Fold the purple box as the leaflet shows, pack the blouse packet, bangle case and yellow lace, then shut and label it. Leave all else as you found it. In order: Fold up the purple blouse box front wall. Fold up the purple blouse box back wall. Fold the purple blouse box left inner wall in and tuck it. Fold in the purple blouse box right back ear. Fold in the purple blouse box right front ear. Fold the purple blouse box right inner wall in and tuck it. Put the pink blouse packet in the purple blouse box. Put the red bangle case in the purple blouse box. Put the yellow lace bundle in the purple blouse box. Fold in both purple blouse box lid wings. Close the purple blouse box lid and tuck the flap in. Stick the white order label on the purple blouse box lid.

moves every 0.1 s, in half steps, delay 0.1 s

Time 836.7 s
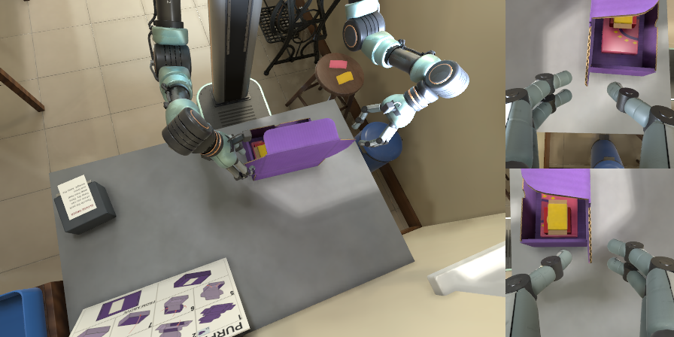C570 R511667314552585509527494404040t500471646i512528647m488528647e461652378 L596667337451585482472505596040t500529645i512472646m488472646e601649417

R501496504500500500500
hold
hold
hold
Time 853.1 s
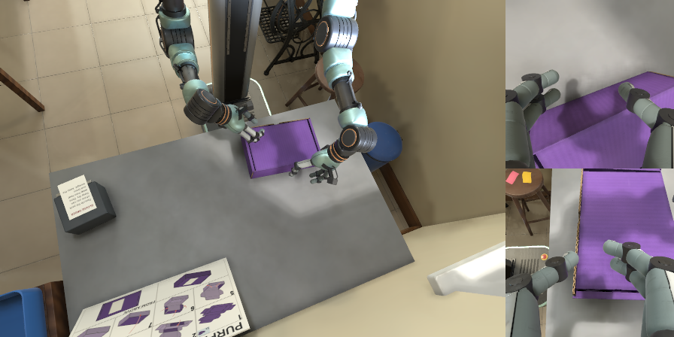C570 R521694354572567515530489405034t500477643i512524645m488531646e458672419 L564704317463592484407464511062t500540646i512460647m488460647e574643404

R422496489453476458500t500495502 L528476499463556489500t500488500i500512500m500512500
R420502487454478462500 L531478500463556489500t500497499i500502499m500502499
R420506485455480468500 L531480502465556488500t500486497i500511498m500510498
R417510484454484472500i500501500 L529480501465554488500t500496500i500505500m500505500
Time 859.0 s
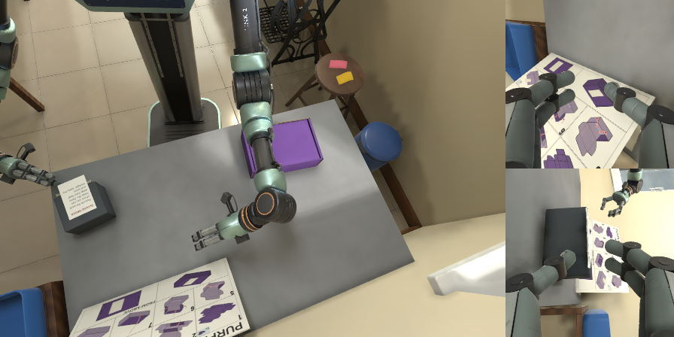C570 R374704305594500467500400500031t500476645i512525646m488525646e342660388 L487682263434571475566570526033t500525645i512475647m488476647e514647357

R522498496t500503501i500497501m500497501
R510498498t500504500i500496500m500496500
Rt500505500i500496500m500496500
Rt500505500i500495500m500495500
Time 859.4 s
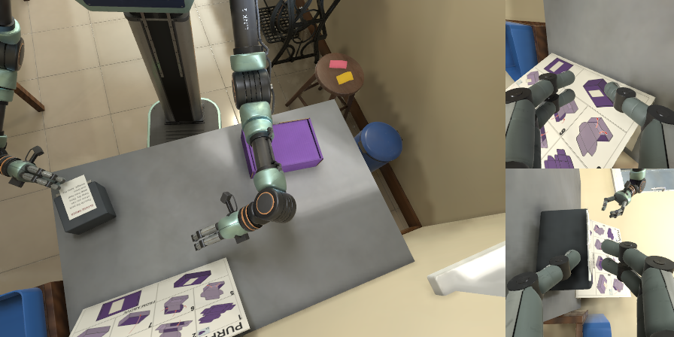C570 R379704304594500467500400500022t500481645i512520647m488520647e344662388 L487682263434571475566570526033t500525645i512475647m488476647e514647357

Rt500504500i500495500m500495500
Rt500505500i500495500m500495500
Rt500505500i500495500m500495500
Ri500495500m500495500
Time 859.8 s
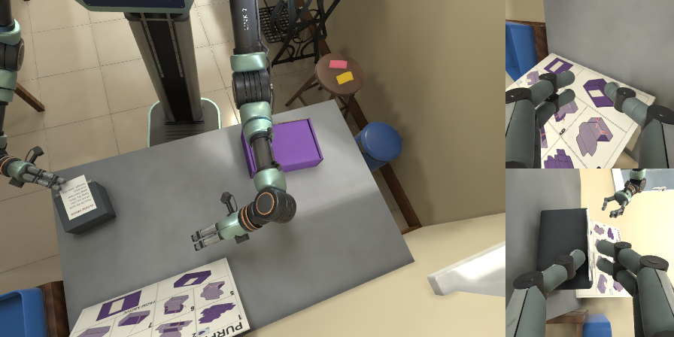C570 R379704304594500466500400500011t500487645i512515646m488515646e344662388 L487682263434571475566570526033t500525645i512475647m488476647e514647357

Rt500505500i500495500m500495500
Rt500505500i500495500m500495500
Ri500495500m500495500
Ri500495500m500495500
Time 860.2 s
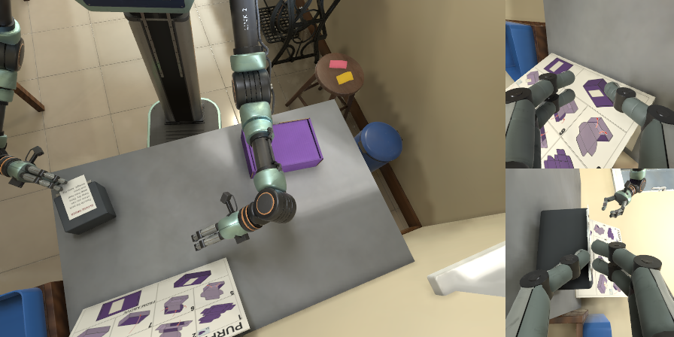C570 R379704304594500466500400500000t500492645i512509647m488509647e344662388 L487682263434571475566570526033t500525645i512475647m488476647e514647357

Rt500502499i500498499m500498499
R502494502502500502500t500506497i500497498m500496498
R501482504514500508500t500509495i500495497m500495497
R498466509525500513500i500494497m500494497
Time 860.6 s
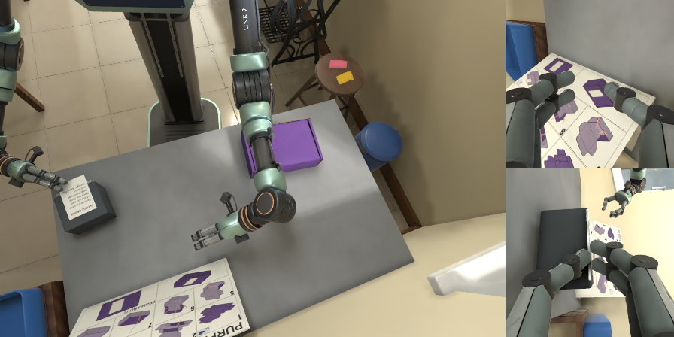C570 R379704304594501466500400499000t500493646i512508647m488508647e344662388 L487682263434571475566570526033t500525645i512475647m488476647e514647357

R493450516523500514500t500509496i500493497m500494497
R490440520518500511500
R493426518516500507500
R494412511516500507500
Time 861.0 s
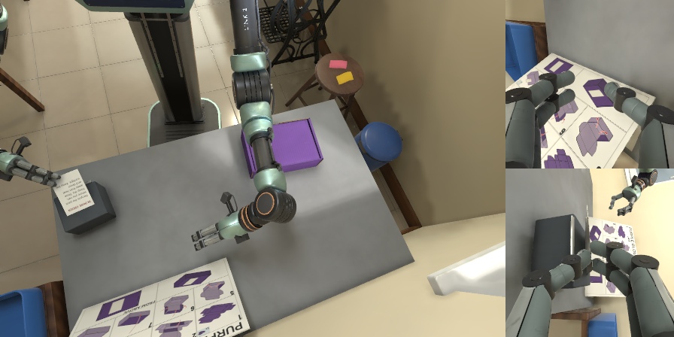C570 R377694306593515468510402482000t500494645i512508646m488508646e333656399 L487682263434571475566570525033t500525645i512475647m488476647e514647357

R498400509513500506500
R507400503509500502500
R540432476502504500500
R573466447500506498500
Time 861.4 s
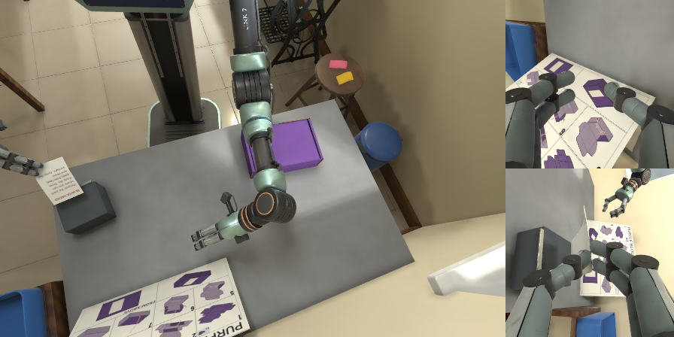C570 R377675307592523469515405473000t500494645i512508646m488508646e318641402 L487682263434571475566570525033t500525645i512475647m488476647e514647357

R591482431497508496500
R596488428498510498500
R595494433498512500500
R591496435500512502500
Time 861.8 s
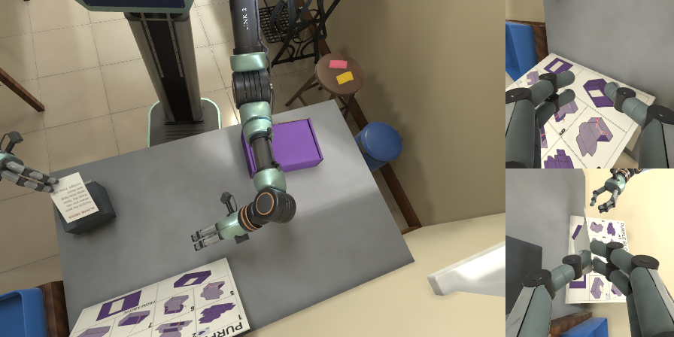C570 R395670293591521464511404473000t500494645i512508646m488508646e334656394 L487682263434571475566570526033t500525645i512475647m488476647e514647357

R593496433500514502500
R591498433500514502500
R593500431500514502500
R591500433503514504500
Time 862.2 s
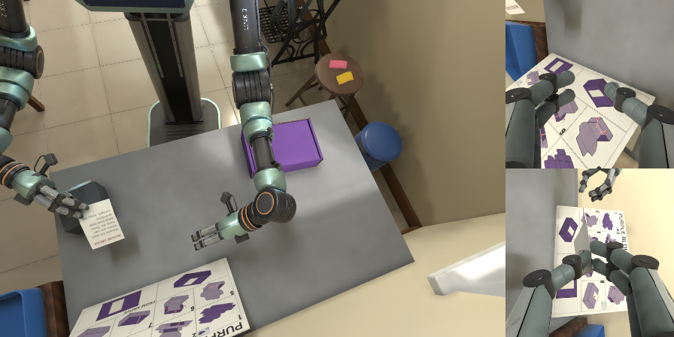C570 R416669278587521455509404472000t500494645i512508646m488508646e358667383 L487682263434571475566570525033t500525645i512475647m488476647e514647357

R591498433502512502500
R589496436500510502500
R575496445500510502500
R557496458500508500500
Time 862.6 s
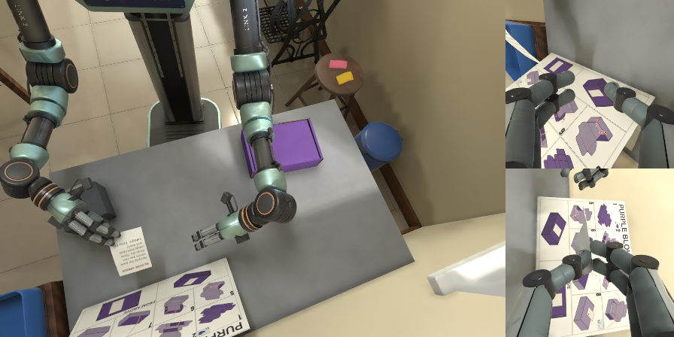C570 R436669263582523448507405470000t500494645i512508646m488508646e381666372 L487682263434571475566570526033t500525645i512475647m488476647e514647357

R528498478
hold
R496498503
hold
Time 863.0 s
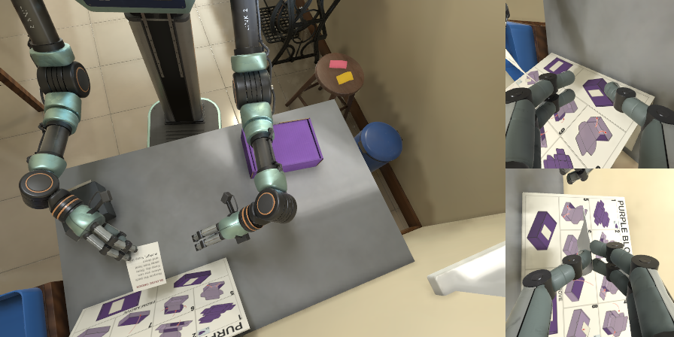C570 R444669256581523446506405470000t500494645i512508646m488508646e389664368 L488682263434571475566570526033t500525645i512475647m488476647e514647357

hold
hold
B499502500
B495507500
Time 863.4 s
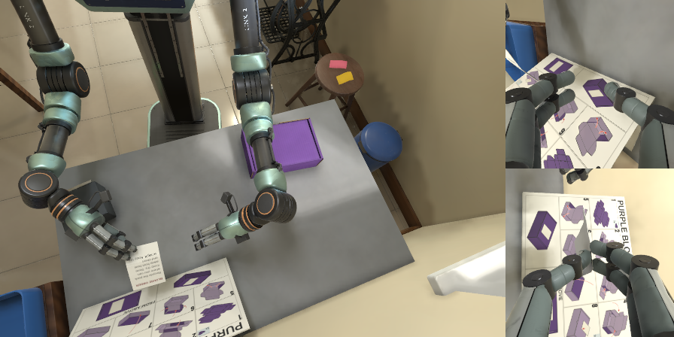C570 R444669257581523445506405470000t500494645i512508646m488508646e389664368 L488682263434571475566570526033t500525645i512475647m488476647e514647357

R501496504 B490514500
B485521500
B480528500
B475535500
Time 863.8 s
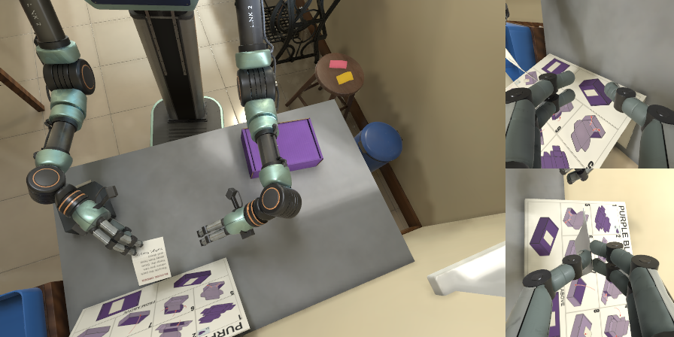C570 R448669261581523446506405469000t500494645i512508646m488508646e394664372 L492682267434571475566570526033t500525645i512475647m488476647e519647361

B472539500
B469544500
B466549500
B463552500
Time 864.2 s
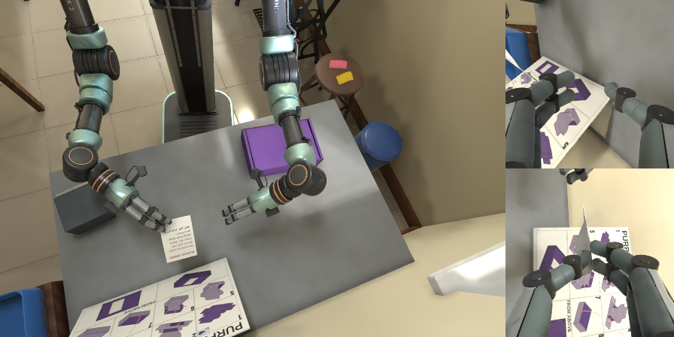C570 R464669274581523446506405470000t500494645i512508646m488508646e409664386 L508682281434571475566570526033t500525645i512475647m488476647e535647375

B462553500
B461555500
B461555500
B460555500
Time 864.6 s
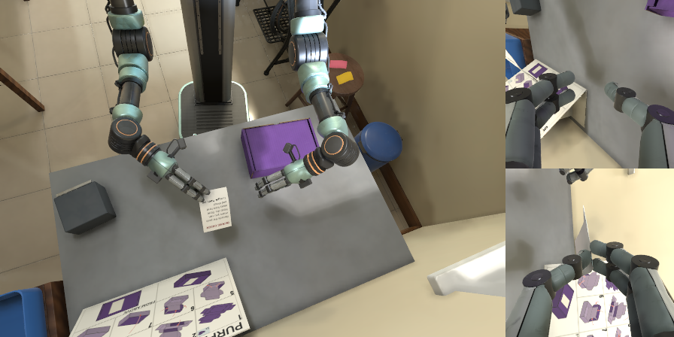C570 R487669294581523445506405470000t500494645i512508646m488508646e432664405 L531682300434571475566571525033t500525645i512475647m488476647e557647394

B461554500
B463552500
B466549500
B468545500
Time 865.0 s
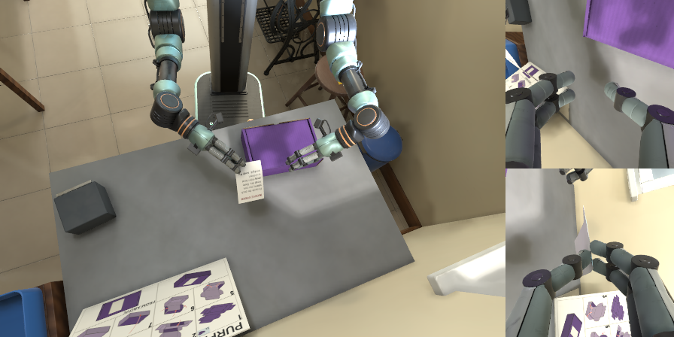C570 R510669313581523445507405470000t500494645i512508646m488508646e454664424 L553682320434571475566571525033t500525645i512475647m488476647e580647413

B471540500
B474536501
B479530500
B484523500
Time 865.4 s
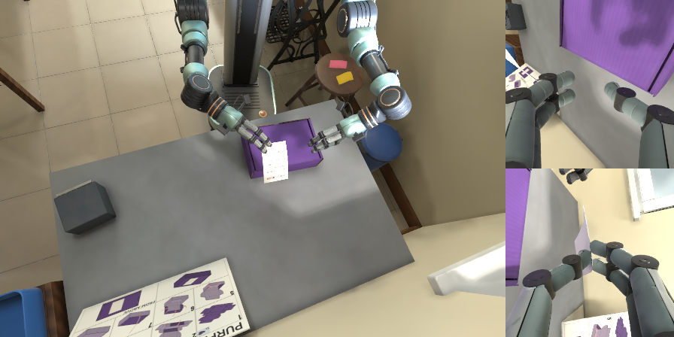C570 R527669328581523445507405470000t500494645i512508646m488508646e471664438 L571682334434571475566571526033t500525645i512475647m488476647e597647428

B489516500
B494509500
hold
hold
